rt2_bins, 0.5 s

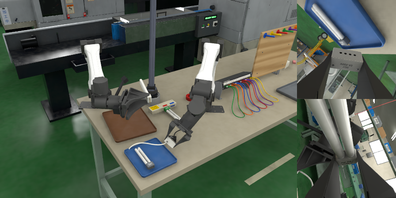R 376 -1 256, 15 99 4, 15 -6 99, 31. L 433 101 83, 40 -61 -68, 43 78 -46, 44. Camera 1221 52 779, -85 -5 -53, -6 100 0

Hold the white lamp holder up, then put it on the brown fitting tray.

0 128 128 128 128 128 128 182 138 103 157 69 155 158 138
